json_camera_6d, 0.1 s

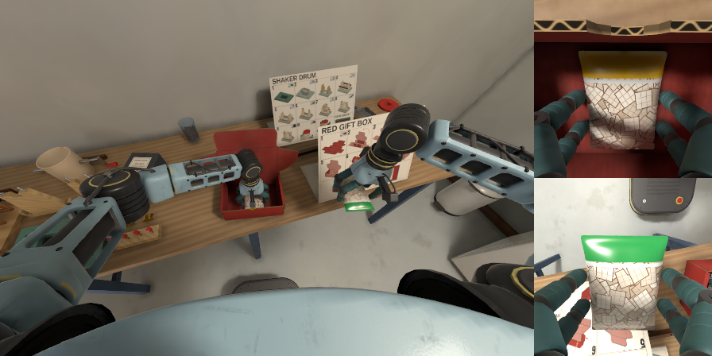R 246 36 500, 0 56 83, -100 7 -4, 74, tips 19 -44 131, 19 47 131, -19 46 131, -19 -45 131. L -54 82 706, 0 56 83, -99 8 -6, 74, tips 19 45 131, 19 -46 131, -19 -46 131, -19 45 131. Base. Head -5 56. Camera 651, 0 -56 -83
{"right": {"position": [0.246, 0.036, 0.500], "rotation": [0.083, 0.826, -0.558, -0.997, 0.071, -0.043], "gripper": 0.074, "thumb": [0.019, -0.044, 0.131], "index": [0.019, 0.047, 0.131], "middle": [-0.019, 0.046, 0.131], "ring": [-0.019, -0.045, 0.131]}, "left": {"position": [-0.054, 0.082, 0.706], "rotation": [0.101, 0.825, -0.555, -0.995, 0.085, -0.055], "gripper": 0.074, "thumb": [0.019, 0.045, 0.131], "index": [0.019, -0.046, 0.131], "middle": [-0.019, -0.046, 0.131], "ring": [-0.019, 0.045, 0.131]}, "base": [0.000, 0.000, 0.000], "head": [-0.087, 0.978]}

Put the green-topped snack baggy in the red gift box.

{"right": {"position": [0.246, 0.036, 0.500], "rotation": [0.083, 0.826, -0.558, -0.997, 0.071, -0.043], "gripper": 0.060, "thumb": [0.019, -0.038, 0.131], "index": [0.019, 0.037, 0.131], "middle": [-0.019, 0.037, 0.131], "ring": [-0.019, -0.036, 0.131]}, "left": {"position": [-0.055, 0.082, 0.707], "rotation": [0.101, 0.826, -0.555, -0.995, 0.084, -0.056], "gripper": 0.074, "thumb": [0.019, 0.046, 0.131], "index": [0.019, -0.047, 0.131], "middle": [-0.019, -0.047, 0.131], "ring": [-0.019, 0.046, 0.131]}, "base": [0.000, 0.000, 0.000], "head": [-0.087, 0.978]}
